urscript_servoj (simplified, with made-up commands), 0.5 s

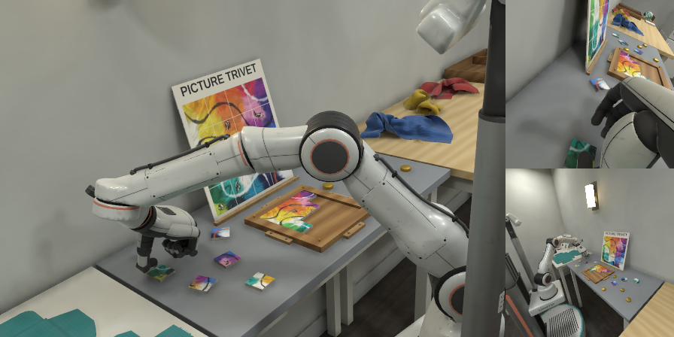R joints -43 35 74 -71 104 105, 628 314 850, 25 2 -97, 15 -99 2, 29, tips 23 31 156, 23 102 157, 9 61 105, -14 57 94, -30 55 85. Torso joints 334. Base. Camera -380 777 1528, 74 -54 -40, -62 -78 -8
servoj([-0.7556, 0.6065, 1.2941, -1.2361, 1.8078, 1.8358])
rq_move(200)
set_thumb([0.023, 0.031, 0.156])
set_index([0.023, 0.102, 0.157])
set_middle([0.009, 0.061, 0.105])
set_ring([-0.014, 0.057, 0.094])
set_little([-0.030, 0.055, 0.085])
set_torso([0.334])
set_base([0.000, 0.000, 0.0000])

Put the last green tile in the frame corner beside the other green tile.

servoj([-0.7771, 0.6176, 1.3122, -1.2145, 1.7234, 1.8604])
set_thumb([0.023, 0.032, 0.155])
set_index([0.023, 0.101, 0.157])
set_base([0.000, 0.000, 0.0002])
